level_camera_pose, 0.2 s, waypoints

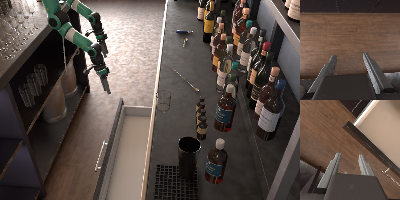R -241 964 1364, 19 98 -10, 49 -19 -85, 40. L -292 949 1764, 23 97 -12, -3 -12 -99, 60. Base. Camera 1880, 0 60 80, 100 0 0
R440741591519598490549481415040 L427737691523597488497488401060 B500500500

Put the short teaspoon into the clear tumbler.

R430741615523597497574480436040
